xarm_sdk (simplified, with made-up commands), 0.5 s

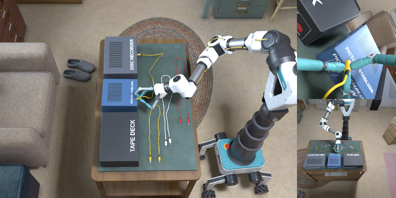R 707 -196 108, 81 -8 -58, 21 -89 41, 8, tips 0 -9 165, 13 7 165, -6 4 165. Base. Camera 778 775 1785, -7 -50 -86, -99 11 2
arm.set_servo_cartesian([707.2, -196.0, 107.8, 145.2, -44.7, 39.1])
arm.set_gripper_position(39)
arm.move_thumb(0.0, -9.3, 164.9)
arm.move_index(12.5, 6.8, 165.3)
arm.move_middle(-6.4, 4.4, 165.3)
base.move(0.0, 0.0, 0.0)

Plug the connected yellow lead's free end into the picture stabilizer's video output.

arm.set_servo_cartesian([665.0, -194.6, 55.5, 129.3, -53.6, 51.0])
arm.set_gripper_position(0)
arm.move_thumb(0.0, -3.5, 163.3)
arm.move_index(7.5, 3.7, 163.8)
arm.move_middle(-0.9, -0.8, 163.3)
base.move(0.1, 0.0, 0.0)
